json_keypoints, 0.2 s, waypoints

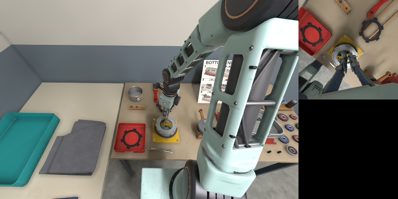R 396 51 139, 0 0 -100, 87 -50 0, 9. Base. Camera -4 137 752, 63 1 -77, 2 -100 0
{"arm": {"points": [395.8, 50.9, 259.2, 383.1, 58.0, 139.3, 408.1, 43.7, 139.2]}, "base": [0.0, 0.0, 0.000]}

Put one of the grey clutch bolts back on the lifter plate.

{"arm": {"points": [395.8, 50.9, 256.7, 384.6, 57.1, 136.7, 406.6, 44.5, 136.7]}, "base": [0.0, -0.1, 0.000]}
